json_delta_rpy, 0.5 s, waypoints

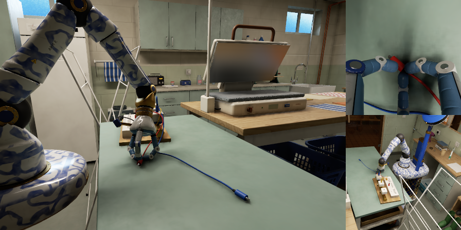R 396 2 6, -21 -49 -85, 35 77 -53, 11, tips 0 -18 132, 10 6 133, -10 6 133. Base. Camera 302 -602 298, 32 92 -23, 94 -33 -1

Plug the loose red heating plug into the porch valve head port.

{"arm": {"position": {"x": -0.1, "y": -0.3, "z": -0.4}, "rotation": {"roll": -0.1, "pitch": -0.1, "yaw": 0.5}, "grip": 0.00, "thumb": {"thumb_x": 0.0, "thumb_y": 4.1, "thumb_z": -2.1}, "index": {"index_x": -5.3, "index_y": -2.6, "index_z": -4.5}, "middle": {"middle_x": 6.5, "middle_y": -2.7, "middle_z": -3.5}}, "base": {"forward": -0.2, "left": 0.1, "turn_left": 0.0}}
